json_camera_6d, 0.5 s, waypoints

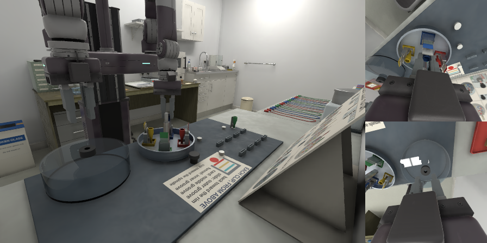R -230 -15 401, -3 94 34, -70 22 -68, 28. L -54 -24 642, -2 98 18, 100 2 2, 18. Base. Camera 1129, 3 -94 -34
{"right": {"position": [-0.230, -0.015, 0.401], "rotation": [0.712, 0.261, -0.651, -0.701, 0.220, -0.679], "gripper": 0.028}, "left": {"position": [-0.054, -0.024, 0.642], "rotation": [-0.014, -0.184, 0.983, 1.000, 0.017, 0.017], "gripper": 0.018}, "base": [0.000, 0.000, 0.000]}

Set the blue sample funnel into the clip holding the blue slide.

{"right": {"position": [-0.230, -0.015, 0.401], "rotation": [0.712, 0.261, -0.651, -0.701, 0.219, -0.679], "gripper": 0.028}, "left": {"position": [-0.055, -0.015, 0.646], "rotation": [-0.014, -0.184, 0.983, 1.000, 0.017, 0.017], "gripper": 0.014}, "base": [0.000, 0.000, 0.000]}
